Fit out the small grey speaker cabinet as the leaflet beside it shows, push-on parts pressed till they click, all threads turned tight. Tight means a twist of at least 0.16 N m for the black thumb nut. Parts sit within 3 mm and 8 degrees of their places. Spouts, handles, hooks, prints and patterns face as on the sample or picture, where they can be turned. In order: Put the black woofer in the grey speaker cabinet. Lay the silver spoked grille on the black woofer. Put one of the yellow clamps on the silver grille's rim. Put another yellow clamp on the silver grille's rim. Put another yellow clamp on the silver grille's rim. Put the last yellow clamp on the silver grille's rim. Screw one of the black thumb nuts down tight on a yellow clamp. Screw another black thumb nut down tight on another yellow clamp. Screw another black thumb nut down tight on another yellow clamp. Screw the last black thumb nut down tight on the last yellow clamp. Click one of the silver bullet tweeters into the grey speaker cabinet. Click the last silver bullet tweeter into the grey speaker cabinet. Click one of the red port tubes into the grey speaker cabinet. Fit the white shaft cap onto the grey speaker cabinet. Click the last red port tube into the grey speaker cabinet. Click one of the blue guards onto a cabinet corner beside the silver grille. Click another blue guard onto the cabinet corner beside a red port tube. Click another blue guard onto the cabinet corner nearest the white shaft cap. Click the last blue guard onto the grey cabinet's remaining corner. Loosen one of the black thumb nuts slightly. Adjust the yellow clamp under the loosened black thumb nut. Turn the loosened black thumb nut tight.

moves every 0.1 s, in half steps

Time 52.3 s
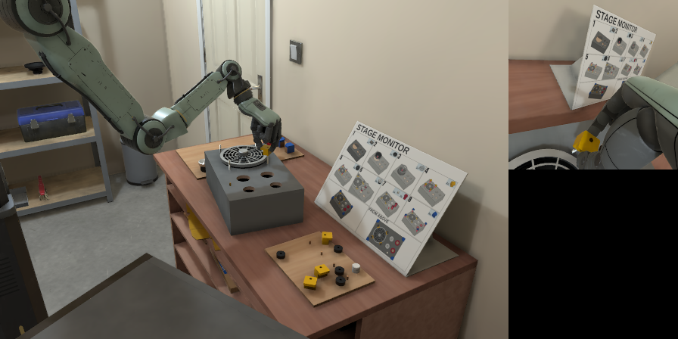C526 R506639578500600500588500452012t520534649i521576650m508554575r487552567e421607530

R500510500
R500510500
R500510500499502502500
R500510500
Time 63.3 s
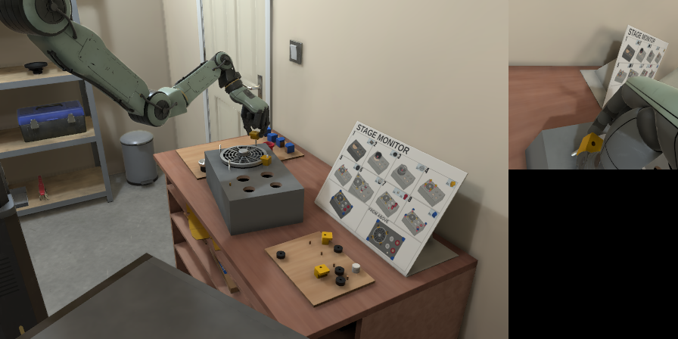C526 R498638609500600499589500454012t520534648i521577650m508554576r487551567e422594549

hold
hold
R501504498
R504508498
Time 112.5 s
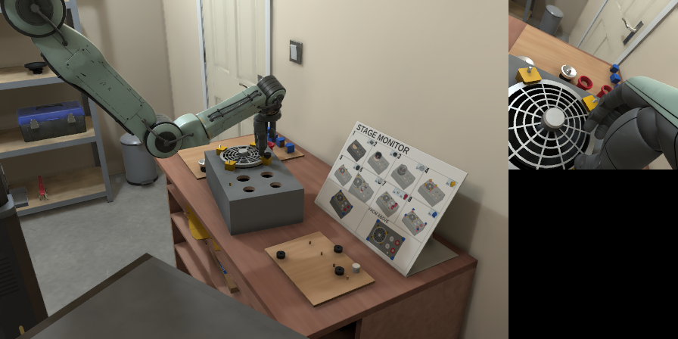C526 R503643588499600500497500600032t522531649i531582650m508583650r487549580e436603518

R532500513501500498500
R535498500
R530498497t499497500
R524498496
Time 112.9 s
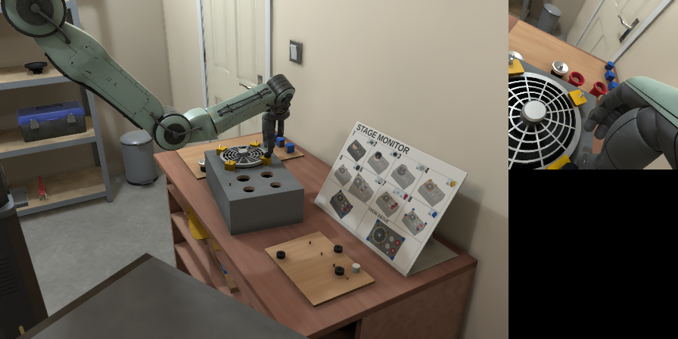C526 R510643589500600500497500600031t520532648i531582650m508583650r487549580e441599520

R519498481t500497501
R511500462
R495500455
R480500457
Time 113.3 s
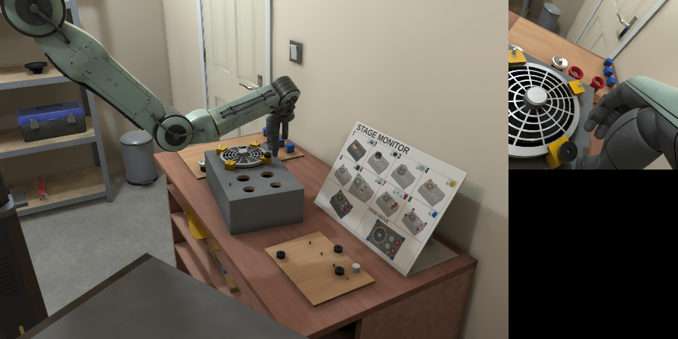C526 R513643582500600500497500600034t520529649i531582650m508583650r487549580e441600517

R471502471
R473506483
R484506492
hold
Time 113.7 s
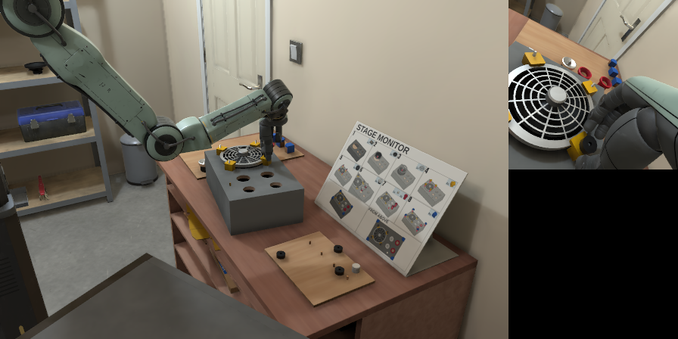C526 R507644578501600500497500600034t520529649i531582650m508583650r487549580e436604514

hold
hold
R510498513
R518496525499500502500
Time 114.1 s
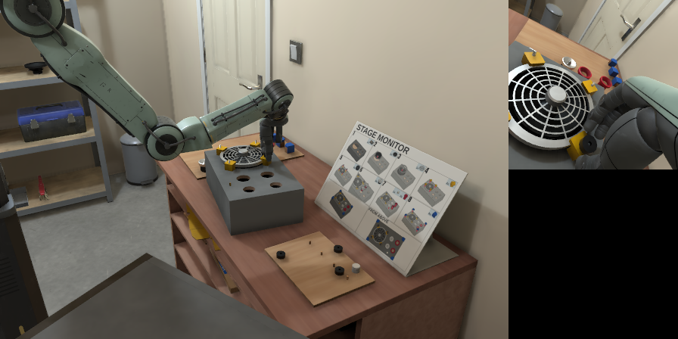C526 R508644579500600500497500600034t520529649i531582650m508583650r487549580e437603514

R502496515
R481498500
R468498502t500503499
R467498512t502504499
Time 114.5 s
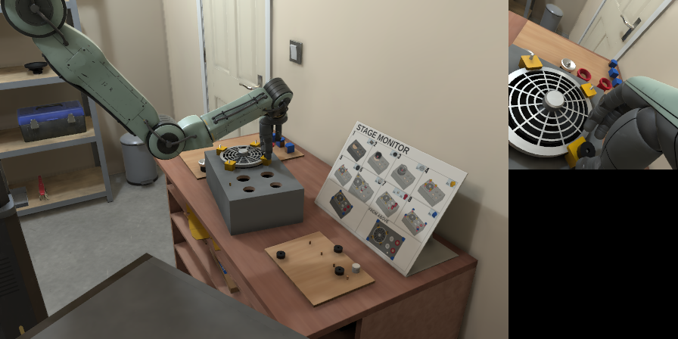C526 R506643580499600500497500600037t518527649i531582650m508583650r487549580e436604515

R476500523
R485500528t502505499
R489500521t500505499
R490498505t499504499
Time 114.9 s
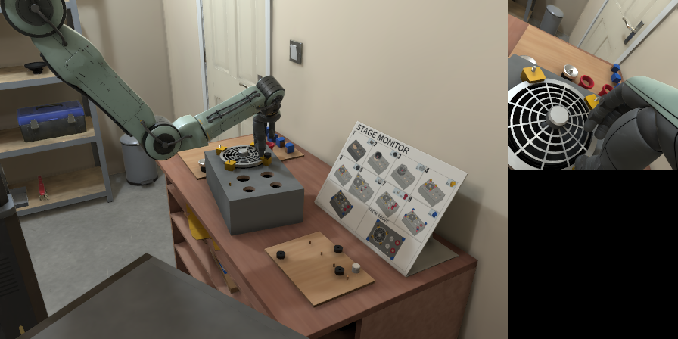C526 R502643585500600499497501600034t521530648i531582650m508583650r487549580e434605517

R498498480t499502500
R511500462t499499501
R527504463t500498501
R536506473
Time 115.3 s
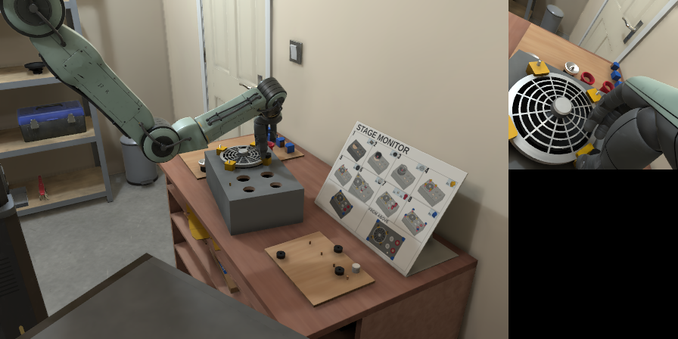C526 R504643579500600500497500600033t519530649i531582650m508583650r487549580e435605514

R526504485t500499500
hold
hold
hold
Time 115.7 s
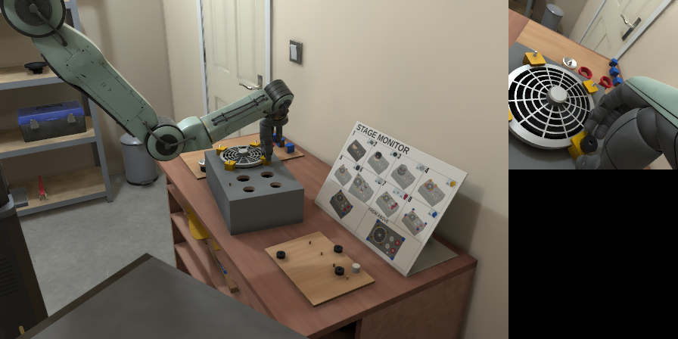C526 R507644577499600500497500600034t520530649i531582650m508583650r487549580e437604514

hold
Rt500502500i500499500m500498500
R502502501t500505500i500496500m500495500
Rt500505500
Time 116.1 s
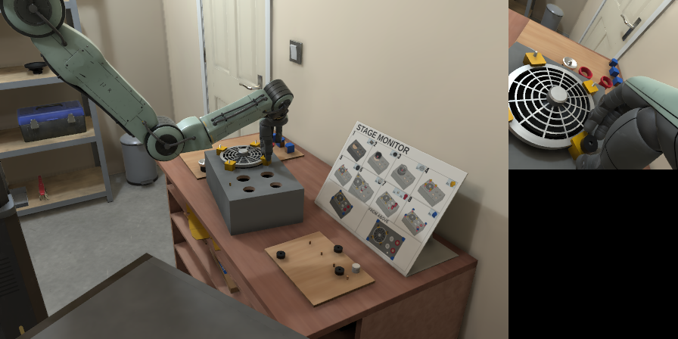C526 R507644577499600500497500600030t520532649i531581650m508581650r487549580e437604514

Rt500505500i500496500m500495500
R500500500t500504500i500501500m500495500
Rt500504500m500495500
Rt500504500m500495500
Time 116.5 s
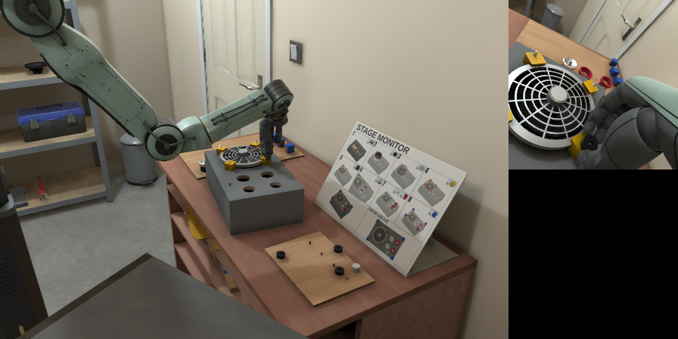C526 R507644577499600500497500600022t520537649i531580650m508574650r487549580e437604514

Rt500501500i500499500m500499500
Rt500509497i500495499m499496498r500500498
Rt501519494i499490498m499492496r500500496
R500500500500506500500t502525491i499489497m499488495
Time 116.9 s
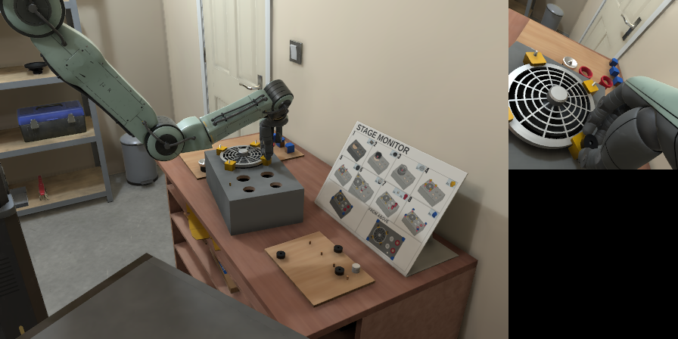C526 R508644577499600500497500600016t520540648i530575649m508573650r487549577e437604514

R499500502500534500500t502526490i499490497m500487494r500500496
R499500502500562500500r500500497
R499500502501572498500t502526490i498489497m499487494r500500497
R498500503499574497500r500501497
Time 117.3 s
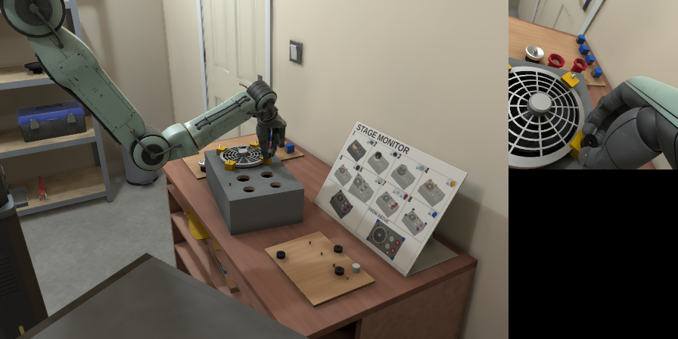C526 R507644577499600500541500591014t520540648i531575649m508572649r487549573e427610512

R501500503498572499500r500501497
R501500503500570500500
R502500501499570497500r500501497
R502500501499570497500
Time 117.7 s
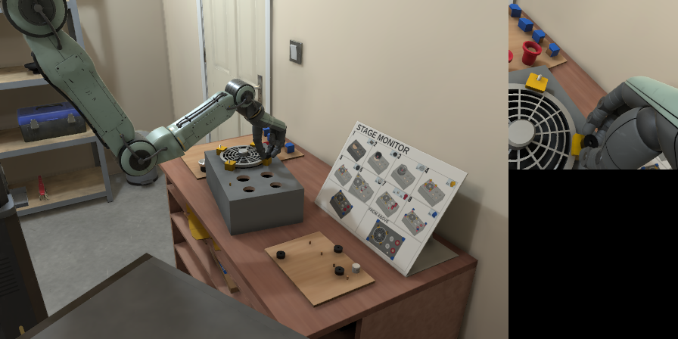C526 R507644577499600500581500558014t519540648i531574649m507572649r487550569e418614512

R502500501498570499500
R503500502498568499500r500501499
R504500500498568499500
R503500499498570499500
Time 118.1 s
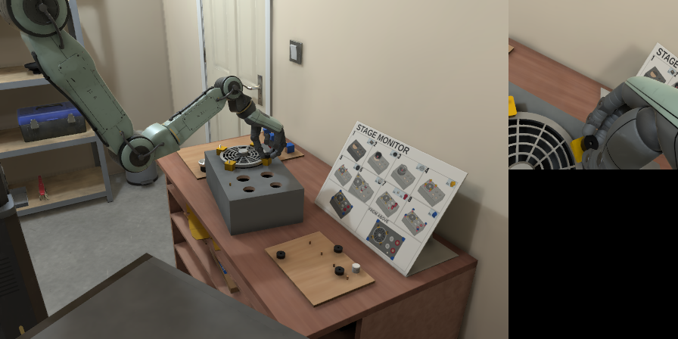C526 R507644578499600500599501510014t514540648i531572649m507573649r487551568e415614516

R503500499498574499500t509527490i498492497
R503500499500566500500t513527490
R504500498498538499500
R503500495497514501500
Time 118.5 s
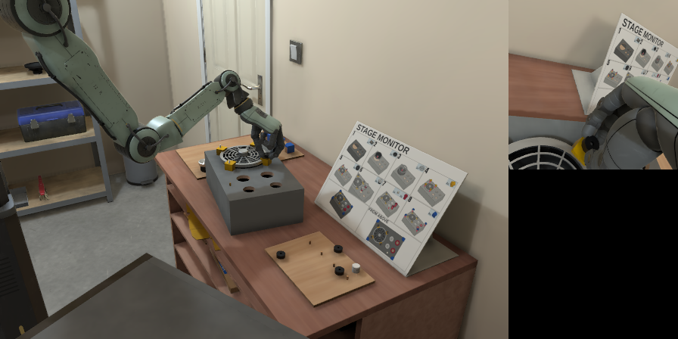C526 R507644578500600500596500473012t512541647i531571648m507573649r487551568e417610524

Rt516527491m500485494
hold
hold
Rt517527490m499485493
Rt511518495i499496499m499490496
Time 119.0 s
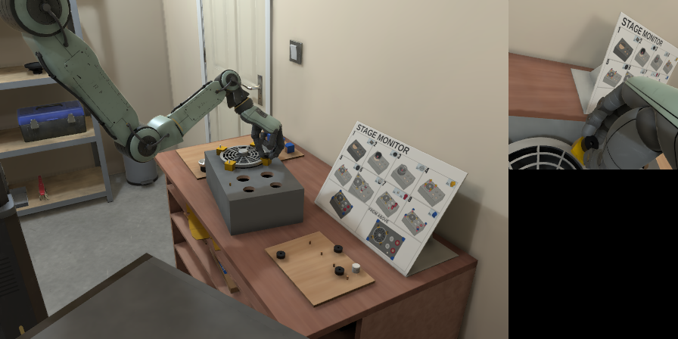C526 R507644578500600500596500473013t514541648i531571648m508573650r487551568e418610524

R503498495t502504499i500499500m500497499
Rt498500500i500501500m500501500
Rt499500500
Rt500501500i500501500m500501500
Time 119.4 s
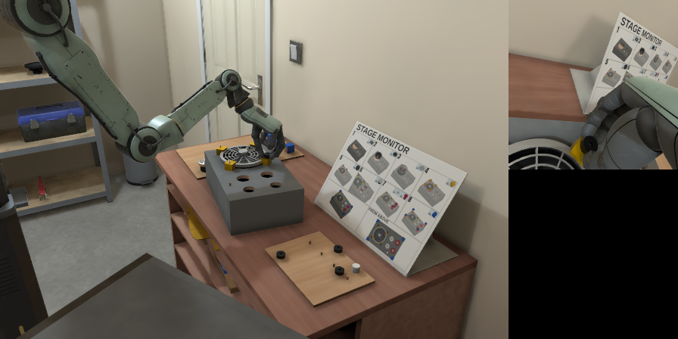C526 R507644578500600500596500472017t512537648i531573649m508574650r487551568e418610524

Rt500501499i500501500m500501500
Rt500498499i500504500m500504500
Rt503493499i500510500m500507500r500498504
Rt505490500i499513501m500508500r500497507
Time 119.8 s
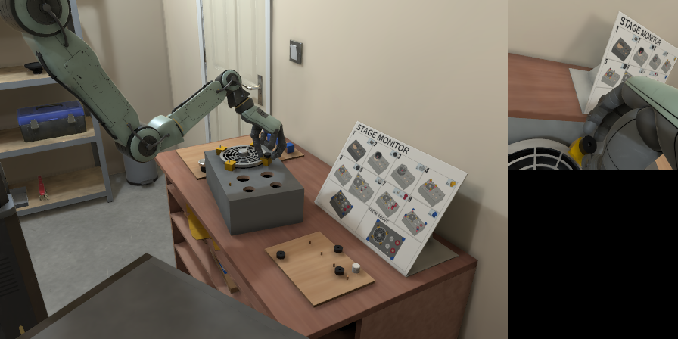C526 R508644577500600499596500472028t514533647i531580649m508580650r487550570e418610524

Rt505493501i499508501r500497508
Rt504497501i500502501r500499507
Rt502500501i500498501
Ri500498500r500501503
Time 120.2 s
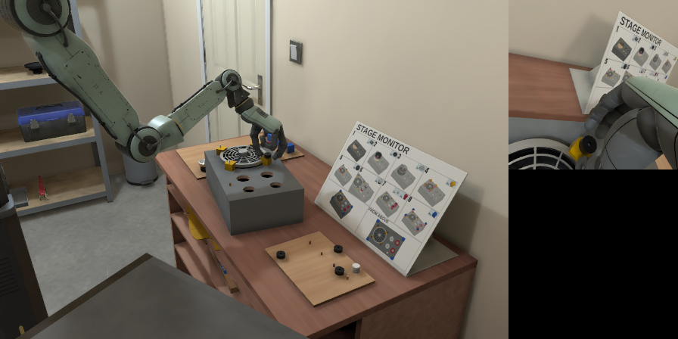C526 R507644577500600499596500472037t519528649i531584650m508584650r487548578e418610524

R500494500
R500478500r500500501
R501466487500496500500
R502472452500486500500
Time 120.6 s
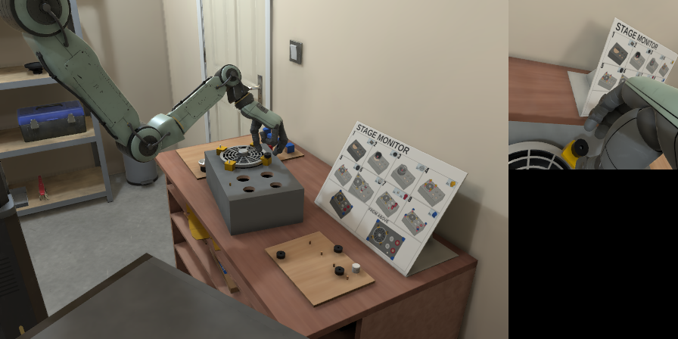C526 R508639575500600500597500475037t519528649i531583650m508584650r487548580e418610524

R505486419500476500500t501502500
R507500401502468501500t501505499i500499500m500498499r500500499
R506510395500466500500t500501500m500499500r499500500
R506516398500466500500r500500501
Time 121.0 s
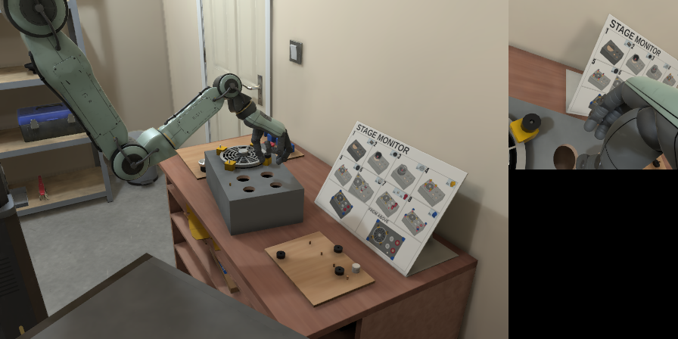C526 R509639554500600500600500499033t519531649i531583650m508582650r486548579e413616510

R508520404500464500500t500499500r500500501
R507522408500464500500
R504524409500464500500
R506524410500464500500
